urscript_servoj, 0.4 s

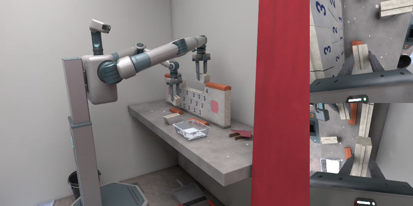R joints 106 8 -102 46 -72 94 -52, 776 -86 319, 0 0 -100, 100 -1 0, 49. L joints 106 21 -122 90 -73 65 161, 652 112 137, 0 -1 -100, -98 -18 1, 49. Torso joints 722. Base. Camera -245 -1559 592, 38 89 -25, 91 -41 -6
servoj([1.8502, 0.1327, -1.7855, 0.8049, -1.2533, 1.6383, -0.9106]) # right
rq_move(156) # right
servoj([1.8476, 0.3692, -2.1236, 1.5675, -1.2816, 1.1288, 2.8142]) # left
rq_move(157) # left
set_torso([0.722])
set_base([0.000, 0.000, 0.0000])

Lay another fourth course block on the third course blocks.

servoj([1.7832, 0.1698, -1.8073, 0.9118, -1.2974, 1.5432, -0.8500]) # right
rq_move(177) # right
servoj([1.8469, 0.3674, -2.1235, 1.5659, -1.2822, 1.1285, 2.8150]) # left
rq_move(177) # left
set_base([0.000, 0.000, -0.0004])
